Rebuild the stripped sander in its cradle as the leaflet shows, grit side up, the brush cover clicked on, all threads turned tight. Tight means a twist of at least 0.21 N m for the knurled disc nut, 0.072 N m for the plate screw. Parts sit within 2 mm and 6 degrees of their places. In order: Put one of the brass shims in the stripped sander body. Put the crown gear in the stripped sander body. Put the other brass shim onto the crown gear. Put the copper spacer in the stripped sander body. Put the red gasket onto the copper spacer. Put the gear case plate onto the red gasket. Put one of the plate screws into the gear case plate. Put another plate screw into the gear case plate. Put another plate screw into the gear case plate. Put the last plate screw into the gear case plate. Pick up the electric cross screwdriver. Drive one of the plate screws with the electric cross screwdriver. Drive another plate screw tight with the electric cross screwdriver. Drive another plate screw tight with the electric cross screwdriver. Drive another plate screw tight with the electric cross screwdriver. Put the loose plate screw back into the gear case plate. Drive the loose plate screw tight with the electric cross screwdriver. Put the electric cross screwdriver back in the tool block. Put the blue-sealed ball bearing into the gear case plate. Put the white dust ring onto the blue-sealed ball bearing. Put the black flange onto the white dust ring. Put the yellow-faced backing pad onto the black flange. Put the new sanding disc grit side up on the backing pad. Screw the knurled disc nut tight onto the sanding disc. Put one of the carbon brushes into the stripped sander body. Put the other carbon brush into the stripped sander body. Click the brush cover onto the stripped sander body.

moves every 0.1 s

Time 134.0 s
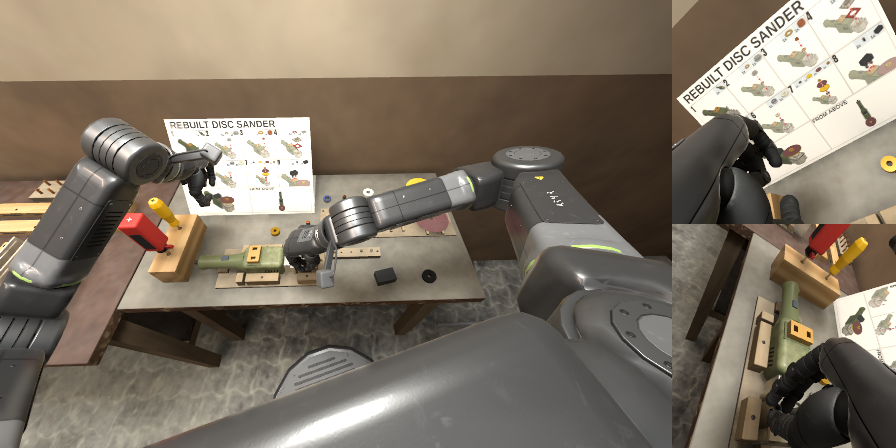C554 R482628311502600500403501524001t515537624i524553626m507555625r490540564l479539558e582570323 L429600343500600500512500401017t517476606i517431607m506456574r490460566l478460559e390587261 E483553

R472511516499474500500
R476514519499479501500
R482516517500485501500
R491512509501492501500
hold
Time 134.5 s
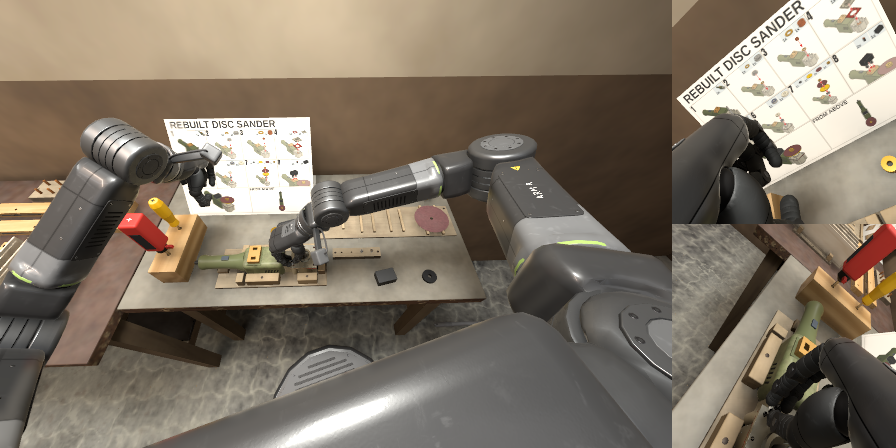C554 R473635318501600500400501497001t515537624i524553626m507555625r490540564l479539558e572567327 L429600343500600500512500401017t517476606i517431607m506456574r490460566l478460559e390586261 E483553

hold
R501499499
hold
R500501500
R501504500
R502505500
